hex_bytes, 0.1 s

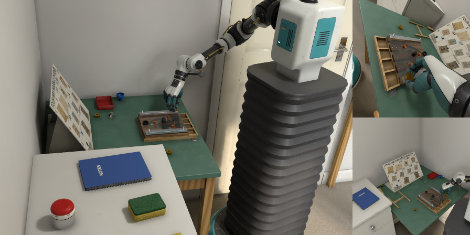R 48 916 1731, 1 100 0, -53 1 -85, 18, tips 14 31 124, 24 64 125, 6 64 124, -10 41 61, -21 40 55. Base. Camera 978, 3 49 87, 100 -6 0

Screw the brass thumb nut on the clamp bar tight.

8008008008157F998EF6E7FF7F080E8008008008008008008008008008008097F1800800800
